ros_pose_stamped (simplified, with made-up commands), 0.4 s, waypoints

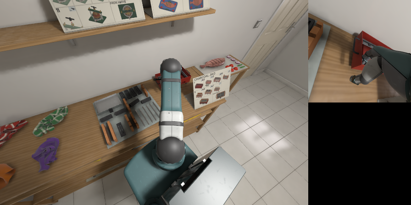R 571 -421 108, -11 10 -99, 75 -65 -15, 55, tips 15 14 124, 16 88 125, 4 80 125. Base. Head -38 53. Camera -3 123 896, 47 -37 -80, -62 -79 0
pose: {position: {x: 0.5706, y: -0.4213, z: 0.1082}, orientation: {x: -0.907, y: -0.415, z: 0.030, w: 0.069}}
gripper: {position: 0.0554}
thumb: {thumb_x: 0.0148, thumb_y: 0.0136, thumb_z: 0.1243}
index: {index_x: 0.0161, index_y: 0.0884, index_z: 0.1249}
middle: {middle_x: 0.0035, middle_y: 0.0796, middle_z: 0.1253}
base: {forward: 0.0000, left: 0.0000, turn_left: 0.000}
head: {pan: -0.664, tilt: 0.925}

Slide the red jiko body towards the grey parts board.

pose: {position: {x: 0.5993, y: -0.3619, z: 0.1081}, orientation: {x: -0.885, y: -0.459, z: 0.038, w: 0.069}}
gripper: {position: 0.0405}
thumb: {thumb_x: 0.0146, thumb_y: 0.0142, thumb_z: 0.1242}
index: {index_x: 0.0231, index_y: 0.0721, index_z: 0.1246}
middle: {middle_x: 0.0044, middle_y: 0.0800, middle_z: 0.1253}
base: {forward: 0.0000, left: 0.0000, turn_left: 0.001}
